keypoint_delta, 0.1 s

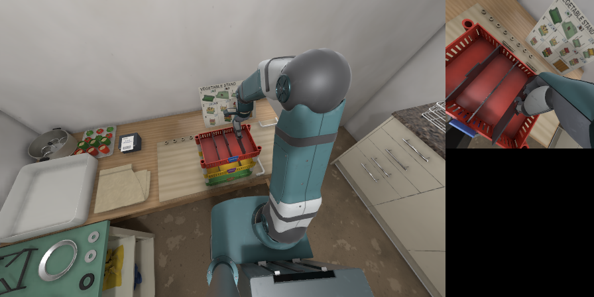R 81 609 446, 13 79 -59, -16 61 78, 0, tips 20 55 115, 20 41 64, 5 41 112. Base. Head -4 58. Camera 935, 0 84 54, 100 0 0

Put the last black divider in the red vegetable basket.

R500513499500500500500500500t494501499i500499501m500500500 B500500500
